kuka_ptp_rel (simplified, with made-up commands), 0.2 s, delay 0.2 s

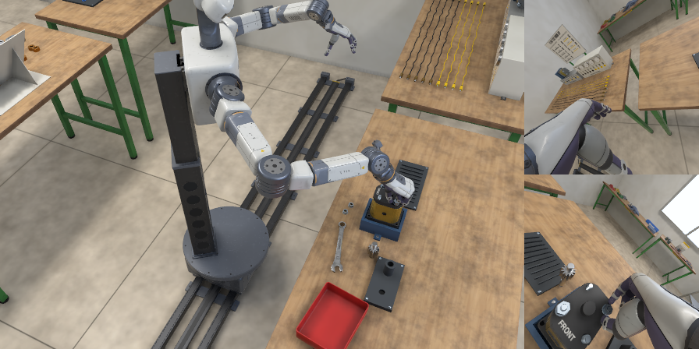R joints 70 77 -76 87 66 -52 34, 582 -529 180, -1 0 -100, 96 -28 -1, 12, tips 15 28 124, 15 66 125, 6 43 69, -10 40 62, -22 40 56. L joints 69 45 -53 108 52 -93 49, 590 205 298, 0 0 -100, -100 0 0, 96, tips 15 12 123, 21 -106 124, 4 -106 125, -13 -107 122, -28 -104 102. Torso joints 817. Base. Camera 9 -1438 1372, 9 68 -73, 99 -17 -3

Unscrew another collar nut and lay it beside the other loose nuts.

R: PTP_REL {A1 2.34, A2 -6.25, A3 -1.29, A4 -3.44, A5 -4.44, A6 -16.17, A7 21.48}
R: GRIP(11.9)
R: SET_middle({middle_x 0.2, middle_y -0.3, middle_z 1.2})
R: SET_ring({ring_x 0.0, ring_y -0.1, ring_z 1.4})
